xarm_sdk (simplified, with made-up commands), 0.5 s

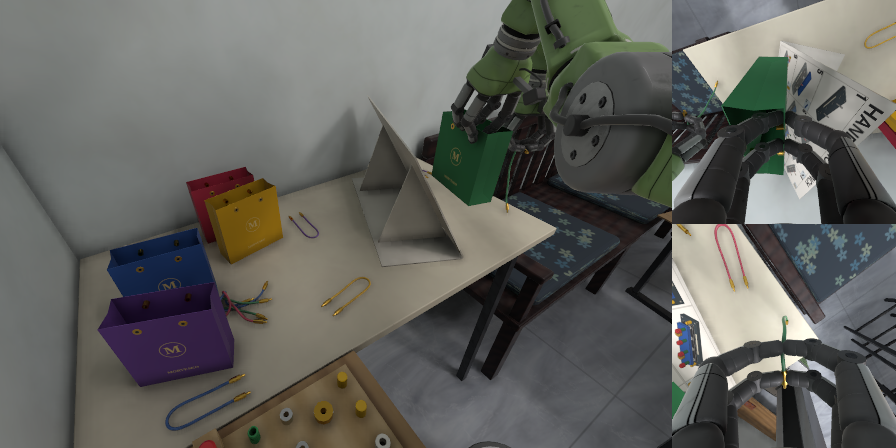R 470 -453 181, -4 -2 -100, -69 -72 4, 0, tips 18 -7 131, 18 6 131, -18 9 130, -18 -9 130. L 476 -202 289, 30 -15 -94, 40 92 -2, 0, tips 18 6 146, 18 -6 146, -18 -6 146, -18 6 146. Base. Camera 178 370 509, 63 -50 -59, -63 -77 -2
right.set_servo_cartesian([469.6, -453.1, 180.6, 177.6, 0.8, -43.6])
right.set_gripper_position(0)
right.move_thumb(18.4, -6.9, 130.6)
right.move_index(18.4, 5.8, 131.5)
right.move_middle(-18.4, 8.8, 130.2)
right.move_ring(-18.4, -9.1, 130.0)
left.set_servo_cartesian([475.9, -202.0, 289.3, -178.5, 19.5, 157.1])
left.set_gripper_position(0)
left.move_thumb(18.4, 5.9, 145.9)
left.move_index(18.4, -6.4, 146.0)
left.move_middle(-18.4, -6.3, 145.9)
left.move_ring(-18.4, 6.0, 145.7)
base.move(0.0, 0.0, 0.0)

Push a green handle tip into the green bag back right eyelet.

right.set_servo_cartesian([425.8, -394.4, 157.3, 173.3, 0.6, -89.4])
right.move_thumb(18.3, 12.1, 115.6)
right.move_index(18.4, -23.2, 106.0)
right.move_middle(-18.4, -17.7, 108.8)
right.move_ring(-18.4, 17.9, 108.5)
left.set_servo_cartesian([458.0, -229.3, 183.9, -179.6, 19.9, 151.2])
left.move_thumb(18.4, -7.6, 139.0)
left.move_index(18.4, 13.5, 135.0)
left.move_middle(-18.4, 13.7, 134.9)
left.move_ring(-18.4, -13.3, 134.8)
